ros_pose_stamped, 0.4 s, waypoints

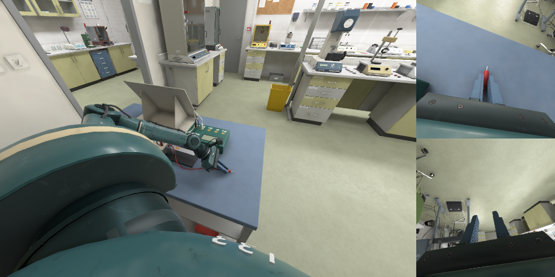R 463 -416 289, 46 -41 -78, 67 75 0, 32. L 423 294 16, 42 -58 -70, -81 -58 0, 11. Base. Head 46 40. Camera 88 61 537, 53 55 -64, 72 -69 0
right_pose: {position: {x: 0.4633, y: -0.4157, z: 0.2890}, orientation: {x: 0.336, y: 0.882, z: -0.118, w: 0.308}}
right_gripper: {position: 0.0315}
left_pose: {position: {x: 0.4226, y: 0.2938, z: 0.0156}, orientation: {x: 0.820, y: -0.422, z: 0.345, w: 0.175}}
left_gripper: {position: 0.0105}
base: {forward: 0.0000, left: 0.0000, turn_left: 0.000}
head: {pan: 0.803, tilt: 0.697}

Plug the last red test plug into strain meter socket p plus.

right_pose: {position: {x: 0.4638, y: -0.4154, z: 0.2889}, orientation: {x: 0.336, y: 0.882, z: -0.118, w: 0.307}}
left_pose: {position: {x: 0.4461, y: 0.3187, z: 0.1295}, orientation: {x: 0.799, y: -0.547, z: 0.241, w: 0.066}}
left_gripper: {position: 0.0004}
